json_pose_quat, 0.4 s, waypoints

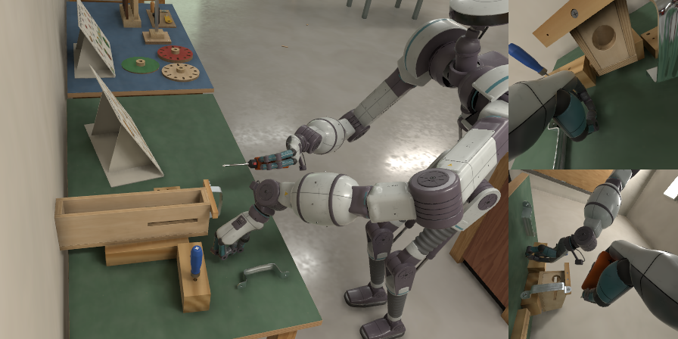R 726 31 999, 98 15 -14, -6 85 52, 36, tips 27 30 154, 31 87 155, 6 85 154. L 861 243 806, 0 0 -100, -95 -33 0, 0, tips 24 -48 134, 28 -66 136, 9 -55 82. Base. Camera 1146 1197 1888, -26 -76 -60, -97 23 13
{"right": {"position": [0.726, 0.031, 0.999], "rotation": [0.615, 0.148, 0.740, 0.227], "gripper": 0.036, "thumb": [0.027, 0.030, 0.154], "index": [0.031, 0.087, 0.155], "middle": [0.006, 0.085, 0.154]}, "left": {"position": [0.861, 0.243, 0.806], "rotation": [0.001, -0.814, 0.581, -0.001], "gripper": 0.000, "thumb": [0.024, -0.048, 0.134], "index": [0.028, -0.066, 0.136], "middle": [0.009, -0.055, 0.082]}, "base": [0.000, 0.000, 0.000]}

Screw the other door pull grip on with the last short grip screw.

{"right": {"rotation": [0.615, 0.148, 0.741, 0.227], "gripper": 0.020, "thumb": [0.027, 0.058, 0.146], "index": [0.030, 0.069, 0.151], "middle": [0.005, 0.078, 0.152]}, "left": {"position": [0.864, 0.246, 0.808], "rotation": [0.002, -0.752, 0.659, -0.004], "thumb": [0.025, -0.050, 0.132], "index": [0.028, -0.064, 0.135], "middle": [0.009, -0.054, 0.084]}}
